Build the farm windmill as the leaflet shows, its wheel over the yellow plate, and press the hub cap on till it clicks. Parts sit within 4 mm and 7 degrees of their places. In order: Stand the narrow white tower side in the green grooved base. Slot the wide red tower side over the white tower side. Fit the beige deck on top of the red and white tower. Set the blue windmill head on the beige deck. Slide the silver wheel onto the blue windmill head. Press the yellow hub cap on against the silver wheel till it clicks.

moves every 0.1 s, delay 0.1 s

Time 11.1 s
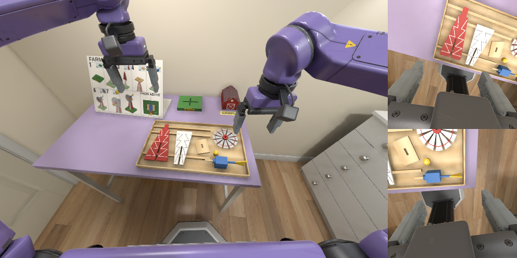C548 R542574313500600500600500503094e608527262 L456555337500600500600500503094e412517268

hold
B500500505
B500500517
B500500534
R498500500 L498500500 B500500550
L497500500 B500500561
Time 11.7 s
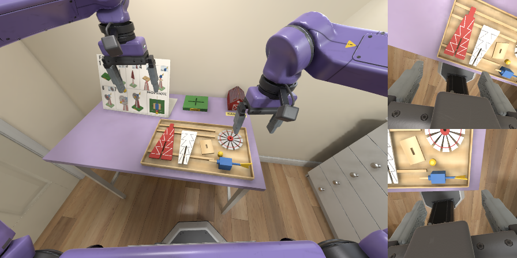C548 R542574313500600500600500503094e608527260 L456555337500600500600500503094e412517270

L497500499 B500500568
R499499500 B500500570
B500500568
B500500561
R500500500 B500500549
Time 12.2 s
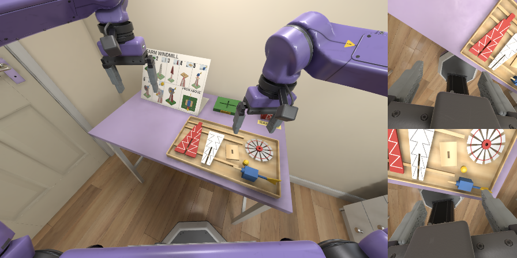C548 R542574313500600500600500503094e609527259 L456555337500600500600500503094e413517270

L501500500 B500500535
L502500500 B500500518
R503500499 L503500501 B505500500
B517500480
R502501501 B532499461
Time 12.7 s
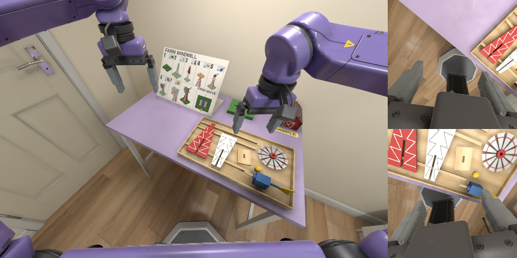C548 R542574314500600500600500503094e608527263 L456555338500600501600500503094e412518268

L502502505 B545498447
R502503505 B553497439
L502501503 B555497439
B549497445
B538498457
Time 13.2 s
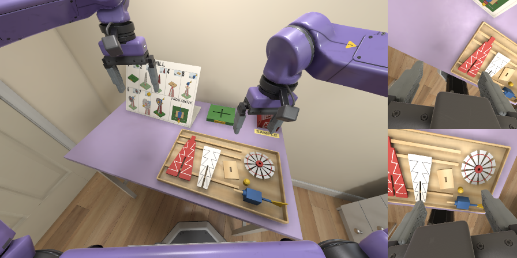C548 R543574313500600500600500503094e608527260 L456555337500600500600500503094e412517267

L500498496 B523499474
hold
R497498496 L497498495
hold
hold
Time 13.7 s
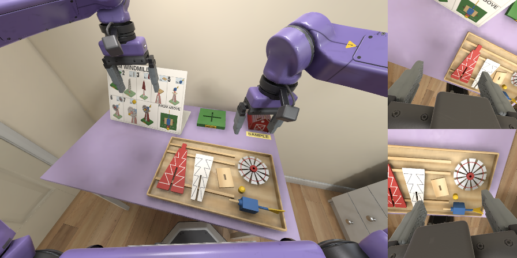C548 R542574313500600500600500503094e608527262 L456555338500600500600500503094e412517269

hold
hold
hold
hold
R500499500
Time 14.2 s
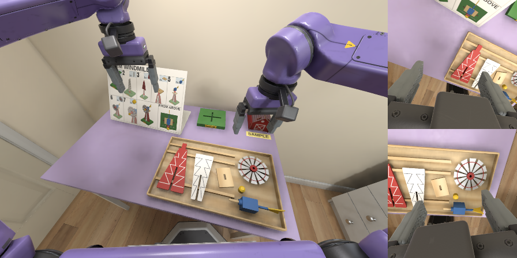C548 R542574313500600500600500503094e608527262 L456555338500600500600500503094e412517268

hold
hold
hold
R500498500501506499500e501502503 L504501503502504499500
R500497501502512499500e502505506 L509503506504509498500
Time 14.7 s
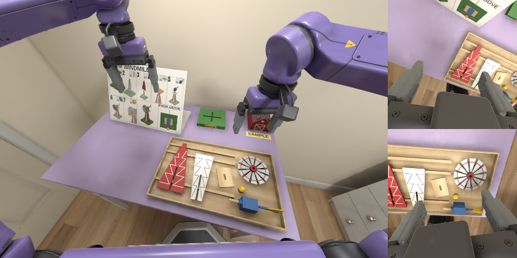C548 R542574313500600500600500502094e608527262 L456555338500600501600500502094e412518268

R500495501502518498500e502508509 L515506510506515497500
R500494501502521498500e501506508 L518507512508518496500
R500493502503523497500 L520507514509520495500
R499493502503524497500 L520507514509521495500
R499493501503524497500 L521508514509521495500
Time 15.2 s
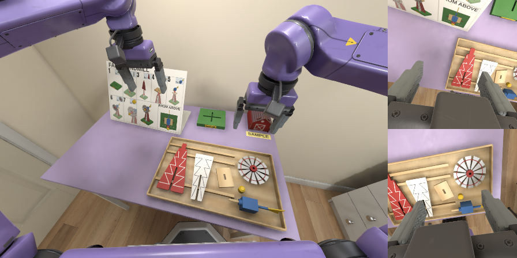C548 R542572314504600503597497477094e608529264 L463558342506599509598496481094e410520271

R499493501503524497500 L521508514509521495500
R499494501503524497500 L522507514509521495500
R499494500503525498500e497500505 L521507514509521495500
R499495500504525498500e498502507 L521507514509520495500
R498496500504524498500 L521508513509520495500
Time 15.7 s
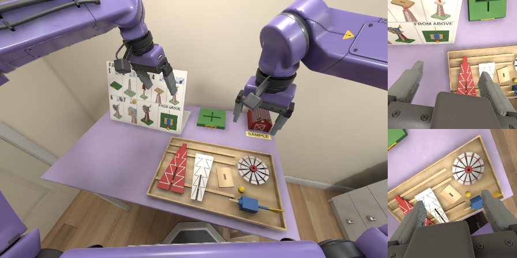C548 R542569314509599505581496441094e606527265 L472561349518597519586494449094e408526277

R498497500503524498500 L522508513509520495500e496516514
R497498499503524499500 L522507513510521495500e496517514
R497498499503524499500 L521507513509521495500e498517514
R496499499503524499500 L520506512509520495500e499515513
R496499498503525499500 L519506510508517496500e499514511
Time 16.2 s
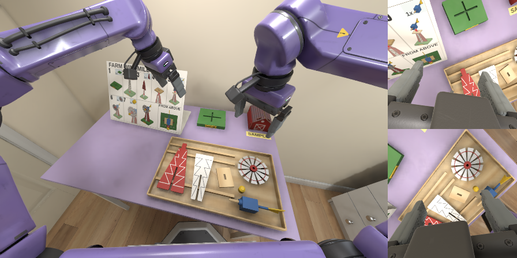C548 R541568314513599506559497419094e604526266 L480564353529593523569497428094e407531281

R496500498503525500500 L515505508507514497500
R495501497503525500500 L510503505504509498500
R494502497503524500500 L505501503
R494503497504524500500
R493504497504524501500
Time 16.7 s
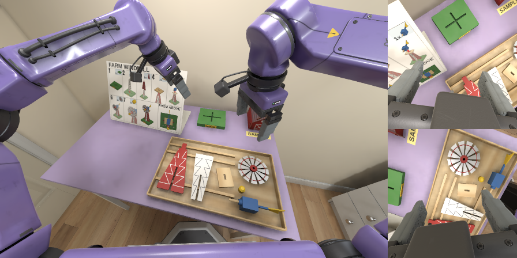C548 R539568313516599505523501403094e601524267 L485565356536590524556500417094e407535285

R493504496504524501500
R492505496503524501500
R492506496503524502500
R492507496504523502500
R494505497503517501500
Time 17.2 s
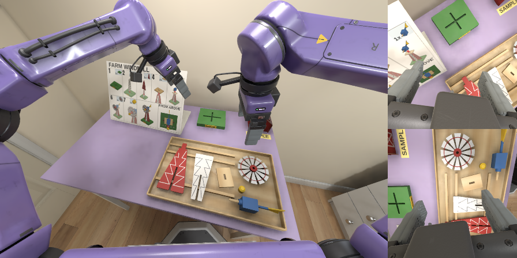C548 R536570312516599505492506400094e600524269 L485565356536590524557500418094e408535285

hold
hold
hold
hold
R497503498501507501500
R493507496503515502500
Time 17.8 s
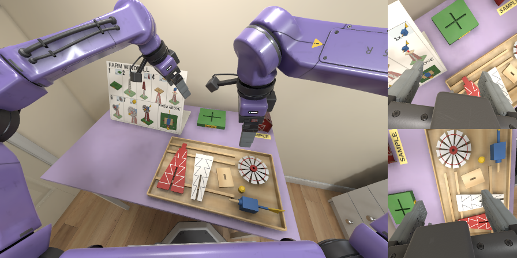C548 R535571311516599505481508402094e600525269 L485565356536590524557500418094e407535285

R490510495504521503500
R489511495505524503500
R488512494505524503500
R488513494505524503500
R487514493505524504500
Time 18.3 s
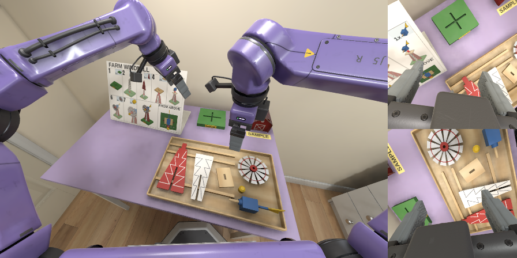C548 R531575309514599506455512411094e600526271 L485565356536590524557500418094e407535285

R487514493505524504500
R486516493506524505500
R486517492506523505500
R485518492506523505500
R485518492506523505500
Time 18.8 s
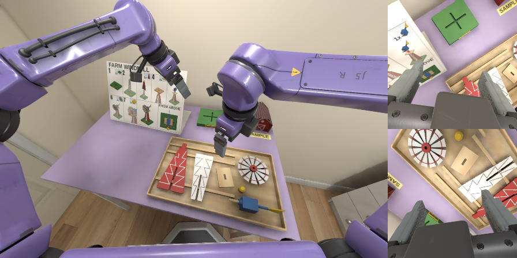C548 R525582306511599510425515435094e599527275 L485565356536590524557500418094e408535285

R484520492506524505500
R483521491507523506487
R482522491507523506500
R482523490508523506500
R482524490508523506500
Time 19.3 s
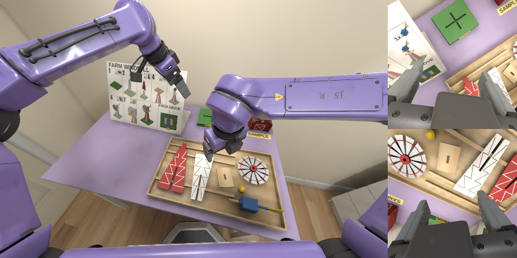C548 R519590303508598516409514462081e596528278 L485565356536590524557500418094e408535285

R481525490508523506500
R481526490508522506500
R481527490509522507500
R481527490509522507500
R481527489509522507500
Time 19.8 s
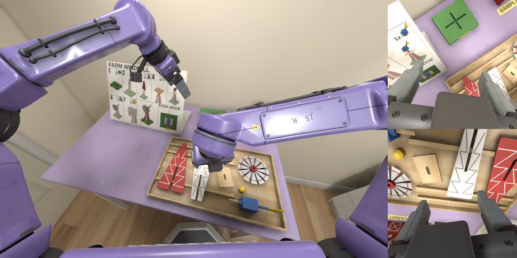C548 R511601299506596526400507497081e587528284 L485565356536590524557500418094e408535285

R483524490508519506500
R486520492506516505500
R491512495504510503500
hold
hold
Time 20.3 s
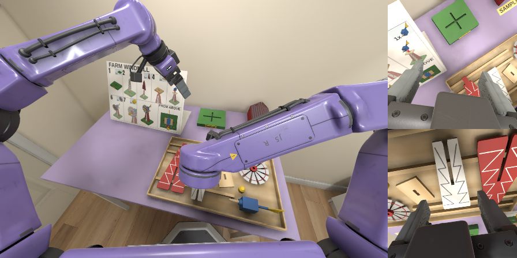C548 R505610295507594534402500521081e578527288 L485565356536590524557500418094e408535285

hold
hold
R501512504
R502524509
R503535513
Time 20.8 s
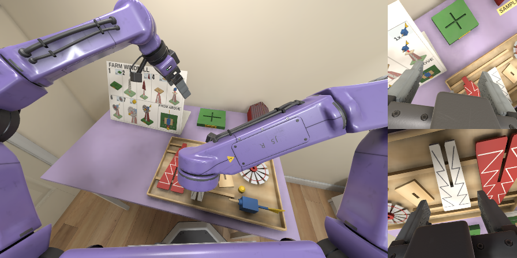C548 R505611296507594534402500522081e578528288 L485565356536590525557500418094e408535285

R503538514
R502534513500500501500
R502527509
R501516506
hold
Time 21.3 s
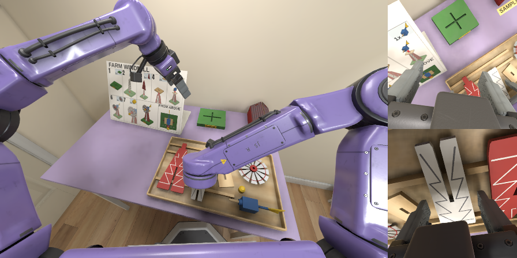C548 R506625301507594534402499522081e575533293 L485565356536590524557500418094e408535285

hold
R500501500
R500500499500500500460
R500500499500500500460
R500500500500500500460
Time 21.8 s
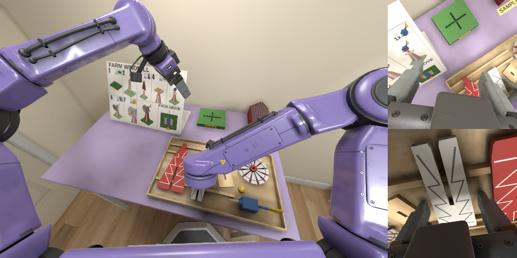C548 R506626301506594534402499522062e575534294 L485565356536590524557500418094e408535285

R500500500500500500490
R500498500500500500490
R500488500500500500490
R500476500
R500469500
R500469500
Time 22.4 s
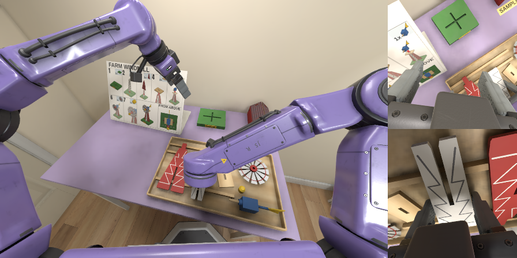C548 R506623301506594534402499522062e576533293 L485565356536590524557500418094e408535285

R500479500
R500488500
hold
hold
hold
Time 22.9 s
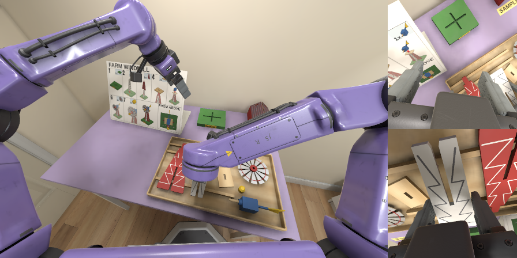C548 R506615301506594534402499521062e579530290 L485565356536590524557500418094e408535285

hold
R501499508498504503500
R502497516496508506500
R503496523494511509500
R504495527493513511500
R504494530492515512500
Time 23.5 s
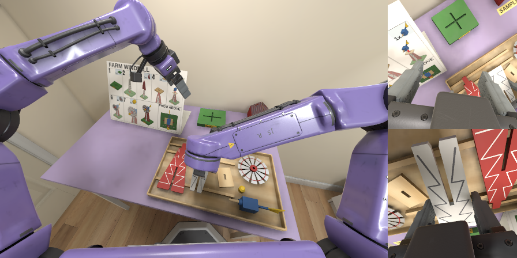C548 R506614305504595530404495528062e583533290 L485565356536590524557500418094e408535285

R505493533491516513500
R505493535491517514500
R505493536491517515500
R504492536491517515500
R504492536491517514500
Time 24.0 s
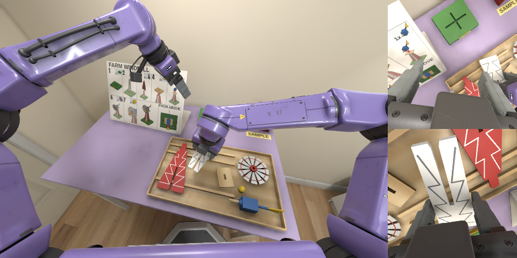C548 R508611320489598517417482553062e595543291 L485565356536590524557500418094e407535285

R504492536491517514500
R504492536491517514500
R504491536491517515500
R504491536491517515500
R504491537491517515500
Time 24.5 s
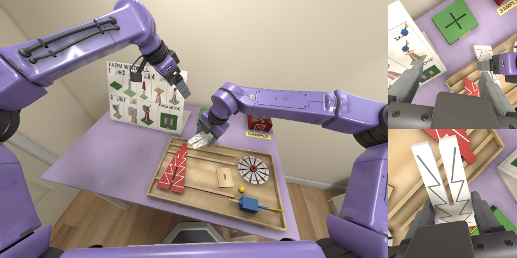C548 R509608333474596509435476572062e599548292 L485565356536590524557500418094e408535285

R504491537491517514500
R504491537491517514500
R504491537491517514500
R504490537491517514500
R504490537491517514500
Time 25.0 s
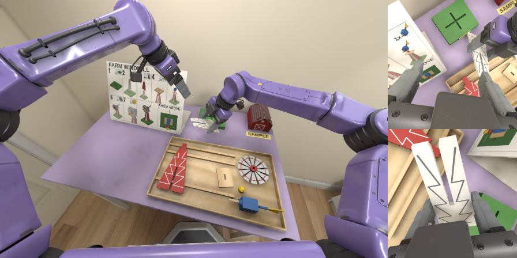C548 R511604350455589505462476589062e600556294 L485565356536590525557500418094e407535285

R504490538491517515500
R504491538491517515500
R504490538491517515500
R504490538491517514500
R504490538491518514500
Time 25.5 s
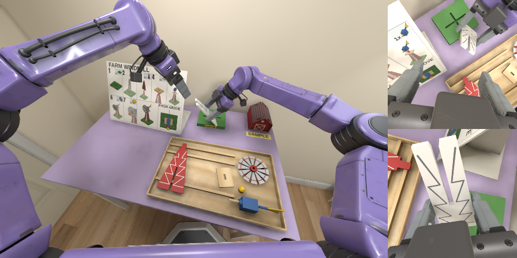C548 R512601364440580506486483598062e598560296 L485565356536590525557500418094e407535285

R505491538491518514500
R505497538491517514500
R505505535492515513500
R503515526494511510500
R502521516497507506500
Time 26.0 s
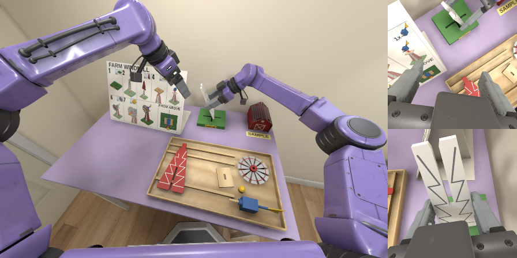C548 R514599381427567512514497599062e593567300 L485565356536590525557500418094e407535285

R501518507499504503500
hold
R500503500
hold
hold
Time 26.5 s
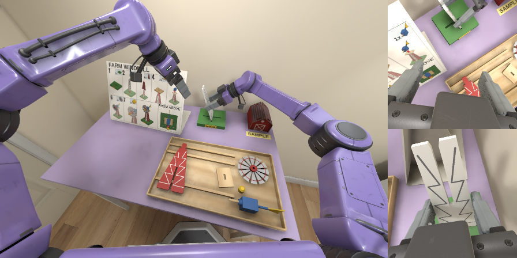C548 R515604384425564515519500598062e593570301 L485565356536590524557500418094e407535285

hold
R500502500
R500503500
R500504500
R499503500
R498502500
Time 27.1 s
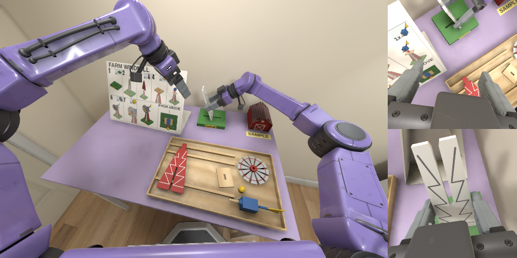C548 R515605384425564515519500598062e593570301 L485565356536590524557500418094e408535285

R498501500
R499501500
R500501499501500503500
R504500499501499508500
R508499498502499513500
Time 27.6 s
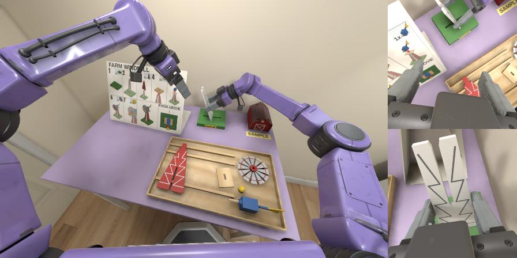C548 R515606384423562515519500598062e594572300 L485565356536590524557500418094e408535285

R512498498503500517500
R513498497504500519500
R514498497504500519500
R514498497503500518500
R510498498502500513500
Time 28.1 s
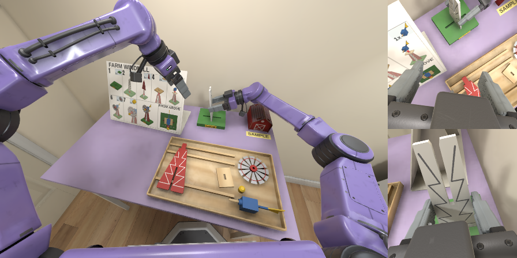C548 R519605383410540517519500598062e601581296 L485565356536590524557500418094e407535285

hold
hold
hold
hold
R501504500501500501500
R501506500501500502500
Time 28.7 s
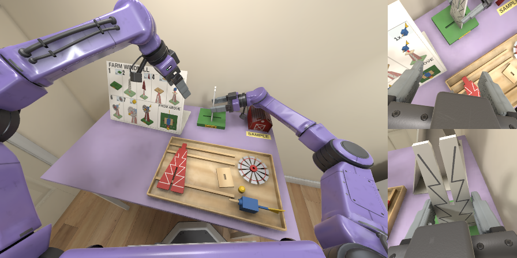C548 R521605383408534517519500598062e602583295 L485565356536590524557500418094e408535285

R501506500
hold
hold
hold
R500501499500500500516 L499507493497497502500
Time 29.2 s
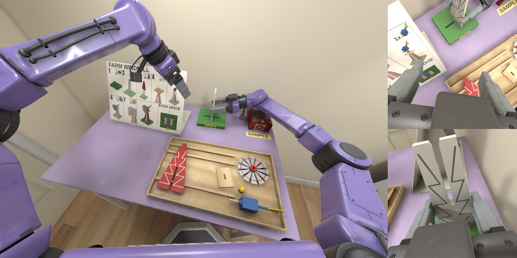C548 R521606383407533518519500598062e602585295 L485565356536590524557500418094e407535285

R500498499 L498515485494494504500
R504485499 L498524477490490507500
R509469498 L497529472488487509500
R520459496500500499500 L497532468487486510500
R531457492499500497516 L497533467486485510500
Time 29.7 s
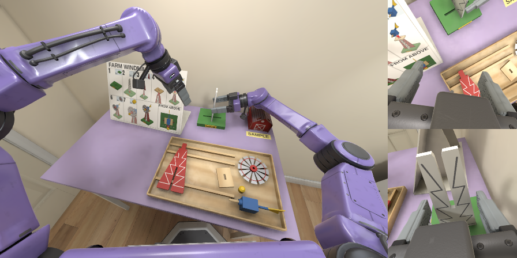C548 R522603383407532518519500598078e603583294 L485572350528594519564496424094e408533283

R538460488497502491500 L497533466486485510500e507493498
R540464484495505485500 L497533467485485510500e509495500
R539468482493507480500 L497533466485485510500e510495501
R538471480492507478500 L497533466485485510500e511495501
R537472480492507477500 L497532466486485510500
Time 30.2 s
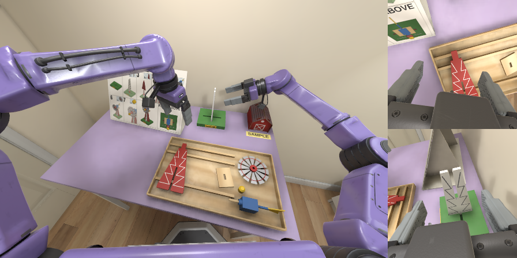C548 R536587378413546520523501597094e611572288 L483586337512599504580492440094e411530282

R538473480492507477500 L497532467486485510500
R537473480492508476500 L498532467486485510500
R538473480492508476500 L498532466485485510500
R537472480492507476500 L498531466485486510500e513501506
R536472480492507477500 L498529468486486509500e512503507
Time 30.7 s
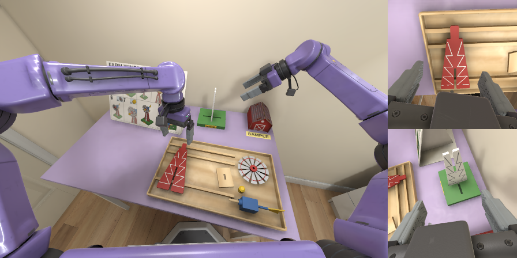C548 R552576370435573522534503594094e614558281 L483599323499599485592495461094e416528283

R532475482493506480500 L498526472488488508500e510504507
R527479485494505483500 L499521476490490507500
R518487490496503489500 L499513484494493504500
R509493495 L500507492
R503498498499501497500
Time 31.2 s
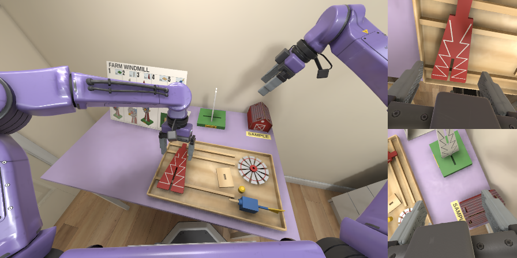C548 R565566363459589519543500590094e612548278 L482610311492594468597500477094e421529285

L500500500499500500500
L500500500
hold
hold
L500502499
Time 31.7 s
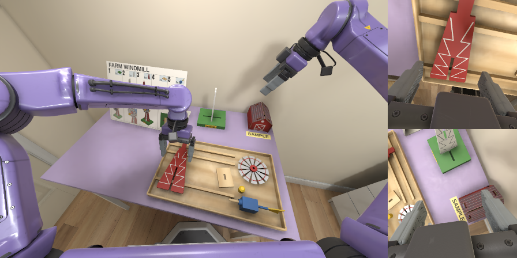C548 R565566362461590519543500590094e612547278 L482610311492594467598500478094e421529286

L499512496
L498523491
L497533488e497511508
L497537486e497512509
L497534488e498512508
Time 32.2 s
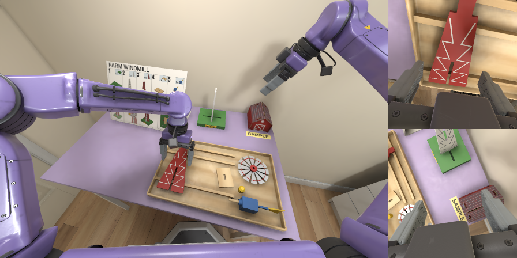C548 R565566362461590519543500590094e612547278 L481618308492594467598500478094e420531288

L498527490e500509506
L499516494e500505504
R500499500 Le500502502
hold
hold
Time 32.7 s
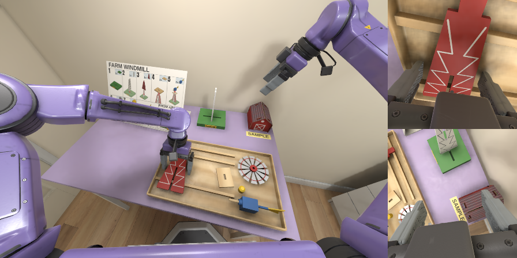C548 R565565362461590519543500590094e612547278 L481626305492594467598500478094e420534289

hold
L500500500500500500460
L500500500500500500460
L500500500500500500460
L500500500500500500490
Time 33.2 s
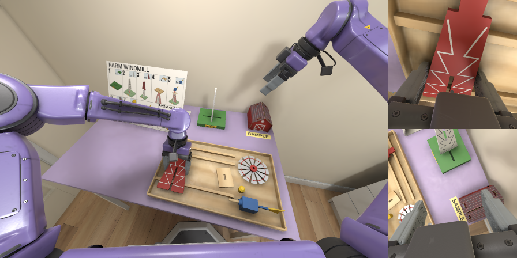C548 R565565362461590519543500590094e612547278 L481626305492594467598500478077e420534289

L500494500500500500490
L500482500500500500490
L500472500
L500468499e495487488
L500473499e496490491
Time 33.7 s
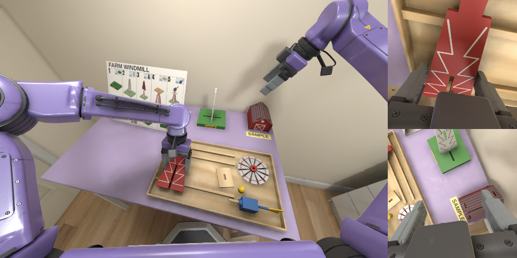C548 R565565362461590519543500590094e612547278 L481621305492594467598500478077e420532288

L500483500e497495495
hold
L500498500
hold
hold
L505493509505500499500
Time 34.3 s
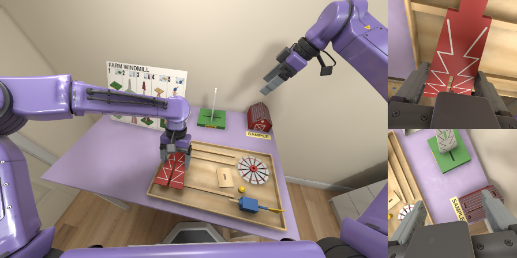C548 R565566362461590519543500590094e612547278 L481615305492594467598500478077e419529285

L510486520511500498500
L516479531517499497500
L520475537520499496500
L522472540523499495500e508488491
L523470543524500495500e508489491
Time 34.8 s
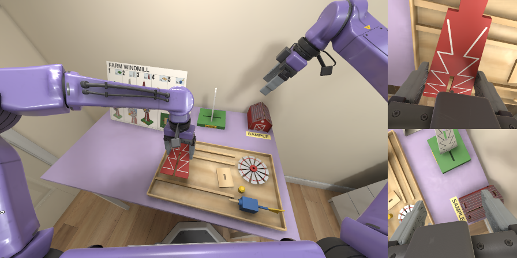C548 R565565362461590519543500590094e612547278 L486608315496599484598501479077e421526283

L524469544525500495500e509490491
L524468545525500495500
L525467544525500494500
L525466544525500494500
L524465545525500494500
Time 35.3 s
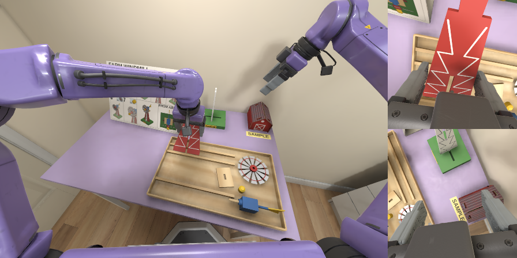C548 R565565362461590519543500590094e612547278 L497594335504597522598501479077e426520279

L524466545525500495500e515493494
L524465545525499495500e516494496
L524465544525499494500
L524465544525500494500
L524464543525500494500
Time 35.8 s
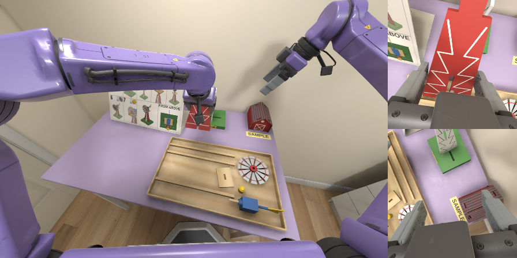C548 R565565362461590519543500590094e612547278 L506582352509586551598501481077e432518277

L524464543525500495500
L524463543526500495500e526498496
L524463543526500495500
L524463543525500494500
L523463542525500494500
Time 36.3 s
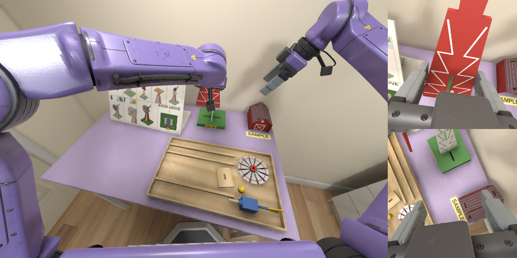C548 R565566362461590519543500590094e612547278 L515567369514562577598501481077e442517275

L522467540524500495500
L519480532521500496500e530508501
L514496524516500497500e522510505
L508504514e512508505
R499500500 Le506505504
